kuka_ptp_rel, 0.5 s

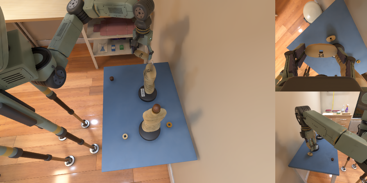R joints -48 106 73 102 71 103 94, 694 -48 977, 1 0 -100, 47 -88 0, 93. Torso joints 603. Base. Camera 395 -524 1518, 25 44 -86, 87 -49 1

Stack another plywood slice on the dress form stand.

PTP_REL {A1 3.30, A2 7.02, A3 -10.58, A4 -1.32, A5 -10.48, A6 7.50, A7 22.02}
GRIP(87.3)
